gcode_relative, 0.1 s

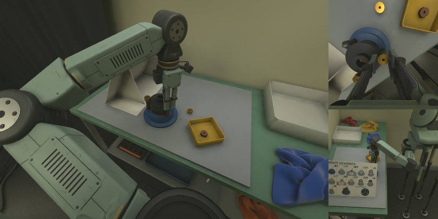R 589 127 130, 1 0 -100, -77 -64 0, 24. Base. Head 18 45. Camera 234 25 459, 67 22 -71, 31 -95 0

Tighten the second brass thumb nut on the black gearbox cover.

G91 G1 X0.0 Y0.0 Z0.0 A0.1 B0.0 C-12.7 S20.5
